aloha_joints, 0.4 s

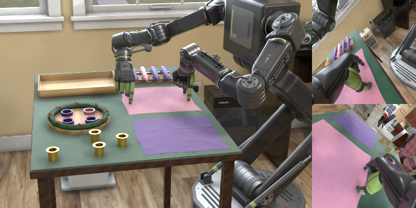R joints 63 24 -60 74 83 -69 -38, 551 -50 19, 0 -1 -100, 22 97 0, 39, tips 15 10 125, 15 84 125, 6 44 75, -10 40 67, -21 39 60. L joints 56 31 -69 116 81 -70 -28, 326 -6 17, 1 0 -100, 23 97 0, 40, tips 15 -9 124, 15 -84 125, 6 -44 74, -10 -40 66, -22 -39 60. Torso joints 305. Base. Camera 1150 1652 720, -36 -86 -38, -92 38 1
[0.984, 0.546, -1.212, 2.028, 1.417, -1.219, -0.488, 0.41, 0.015, -0.009, 0.124, 0.015, -0.084, 0.125, 0.006, -0.044, 0.074, -0.010, -0.040, 0.066, -0.022, -0.039, 0.060, 1.103, 0.419, -1.048, 1.291, 1.449, -1.212, -0.670, 0.41, 0.015, 0.010, 0.125, 0.015, 0.084, 0.125, 0.006, 0.044, 0.075, -0.010, 0.040, 0.067, -0.021, 0.039, 0.060, 0.305, 0.000, 0.000, 0.000]

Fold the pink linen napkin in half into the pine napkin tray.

[0.972, 0.546, -1.219, 2.015, 1.408, -1.208, -0.503, 0.41, 0.015, -0.009, 0.124, 0.015, -0.085, 0.125, 0.006, -0.044, 0.074, -0.010, -0.040, 0.065, -0.021, -0.039, 0.060, 1.085, 0.415, -1.051, 1.278, 1.443, -1.197, -0.686, 0.41, 0.015, 0.010, 0.124, 0.015, 0.085, 0.125, 0.006, 0.044, 0.075, -0.010, 0.040, 0.067, -0.021, 0.039, 0.060, 0.305, 0.000, 0.000, 0.000]
